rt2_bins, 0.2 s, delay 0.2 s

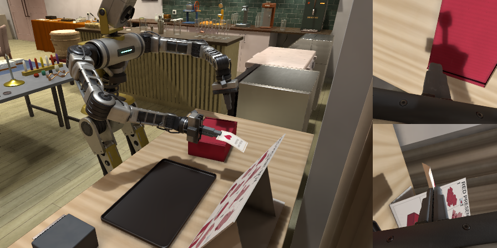R 638 -116 949, 99 10 -7, 7 0 100, 0. L 581 140 959, 24 4 -97, -96 -14 -24, 0. Base. Camera 977 -966 1445, -44 78 -45, 87 49 0

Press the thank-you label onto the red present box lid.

0 106 159 122 128 128 129 255 128 128 128 128 128 128 255 128 128 128
